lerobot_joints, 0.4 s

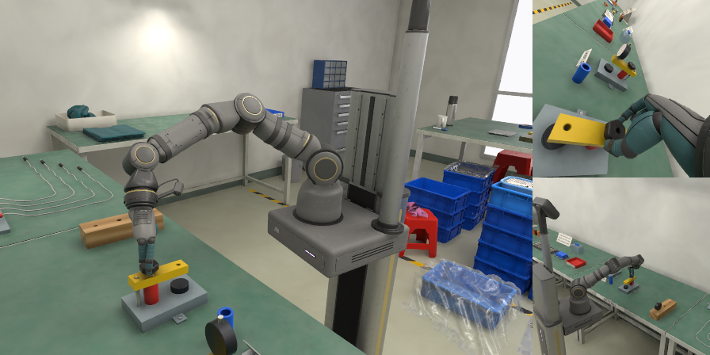R joints 31 53 50 72 -4 53 -69, 581 93 913, 0 0 -100, 33 94 0, 20, tips 13 17 104, 13 61 105, 5 38 53. Torso joints 510. Base. Camera 744 762 1324, -52 -79 -32, -84 54 3
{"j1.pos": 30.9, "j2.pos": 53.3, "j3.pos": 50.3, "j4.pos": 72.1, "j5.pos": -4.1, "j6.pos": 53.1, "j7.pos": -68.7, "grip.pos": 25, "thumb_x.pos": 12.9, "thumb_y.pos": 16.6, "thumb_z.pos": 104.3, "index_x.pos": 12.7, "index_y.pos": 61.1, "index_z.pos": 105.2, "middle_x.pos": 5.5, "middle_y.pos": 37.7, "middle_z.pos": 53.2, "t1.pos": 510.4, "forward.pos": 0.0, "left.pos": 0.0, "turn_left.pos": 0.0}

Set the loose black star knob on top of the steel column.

{"j1.pos": 20.1, "j2.pos": 33.2, "j3.pos": 31.2, "j4.pos": 93.7, "j5.pos": -1.8, "j6.pos": 23.2, "j7.pos": -25.7, "grip.pos": 6, "thumb_x.pos": 14.0, "thumb_y.pos": 33.6, "thumb_z.pos": 100.2, "index_x.pos": 14.2, "index_y.pos": 46.6, "index_z.pos": 102.1, "middle_x.pos": 5.5, "middle_y.pos": 37.2, "middle_z.pos": 53.9, "t1.pos": 510.3, "forward.pos": -0.1, "left.pos": 0.0, "turn_left.pos": 0.0}
